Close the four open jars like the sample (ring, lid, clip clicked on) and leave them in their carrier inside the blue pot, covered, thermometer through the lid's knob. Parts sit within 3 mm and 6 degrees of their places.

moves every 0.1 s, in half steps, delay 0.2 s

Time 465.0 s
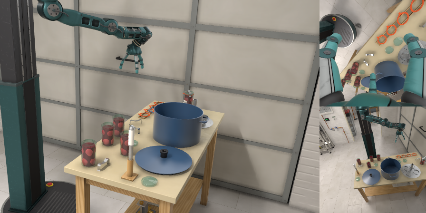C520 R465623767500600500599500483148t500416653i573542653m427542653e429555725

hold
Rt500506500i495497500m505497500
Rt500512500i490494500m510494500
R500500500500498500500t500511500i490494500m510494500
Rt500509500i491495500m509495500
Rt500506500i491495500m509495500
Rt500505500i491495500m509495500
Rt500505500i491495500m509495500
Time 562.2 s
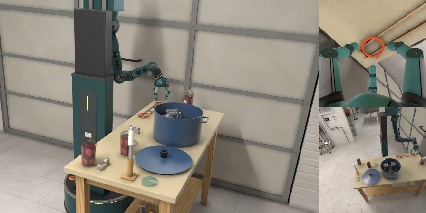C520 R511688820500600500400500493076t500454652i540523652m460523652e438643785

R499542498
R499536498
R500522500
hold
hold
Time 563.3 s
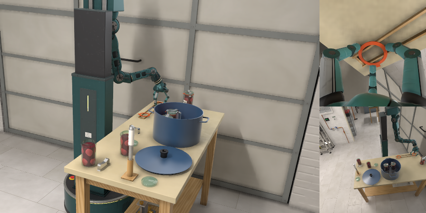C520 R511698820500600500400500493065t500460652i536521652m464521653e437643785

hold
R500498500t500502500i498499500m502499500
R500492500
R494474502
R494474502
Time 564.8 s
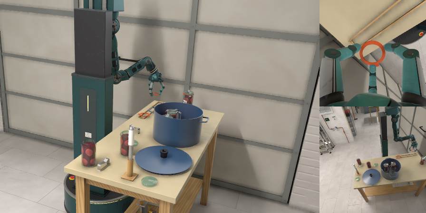C520 R501679818501600500400501493063t500460653i534520653m465520652e432644782

R449456490
R473478495
R492494498
hold
hold
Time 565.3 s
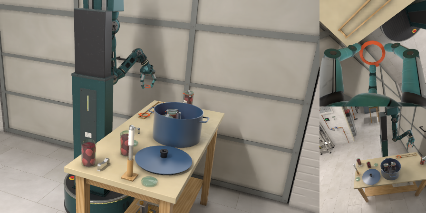C520 R485665815500600500400500493063t500460653i534520653m465520652e426644779

hold
B494500499
B484500499
B473500498
B462500497
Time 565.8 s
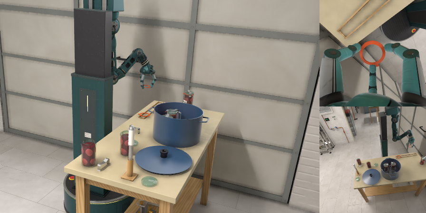C520 R485665814500600500400500493063t500460653i534520653m465520652e426644778

B453500496
B446500495
B440500494
B437501493
B436501493
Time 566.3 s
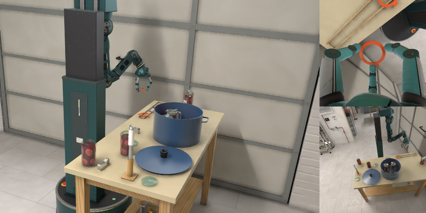C520 R477665789500600500400500494063t500460653i534520653m465520652e418644757

B436500496
B438500497
B443500495
B450500495
B458500495
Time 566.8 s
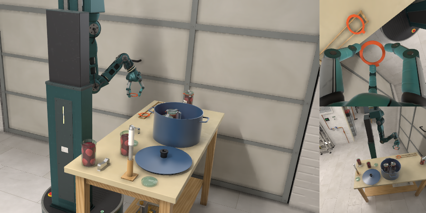C520 R465664755500600500400500496063t500460653i534520653m465520652e406644725

B467500496
B478500498
B490500499
B498500498
B501500493
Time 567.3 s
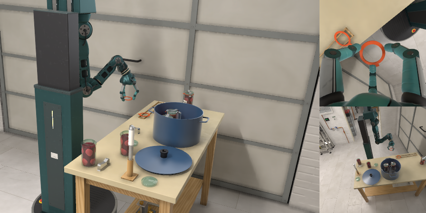C520 R459664737500600500400500498063t500460653i534520653m465520652e398644705

B501500485
B500500477
B500500471
B500500464
B500500458
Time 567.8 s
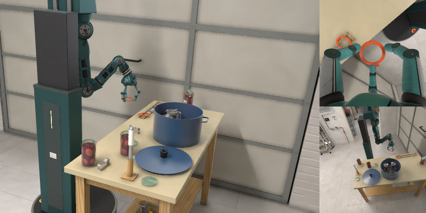C520 R462665734500600500400500503063t500460653i534520653m465520652e399644704

B500500452
B500500446
R501500497 B500500440
B500500436
B500500432
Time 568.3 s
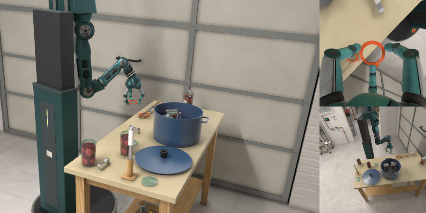C520 R469665719500600500402500521063t500460653i534520653m465520652e402644702

B500500428
B500500425
B500500423
B500500420
B500500418
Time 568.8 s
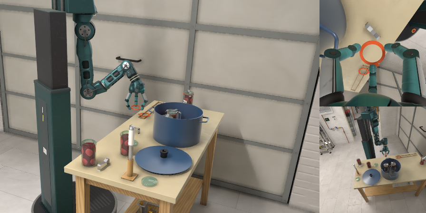C520 R476665695500600500412500547063t500460653i534520653m465520652e406644697

B500500417
B500500417
B500500417
B500500418
B500500420
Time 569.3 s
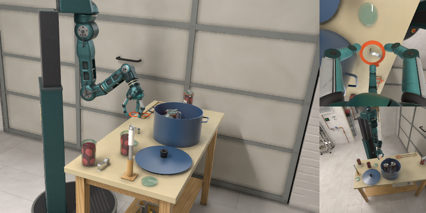C520 R476665670500600500428500570063t500460653i534520653m465520652e409644690

B500500422
B500500425
B500500429
B500500433
B500500437
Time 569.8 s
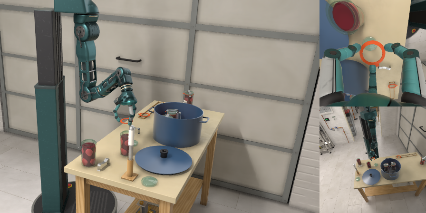C520 R467665644500600500453500588063t500460653i534520653m465520652e410644683

B500500441
B500500447
B500500453
B500500459
B500500465
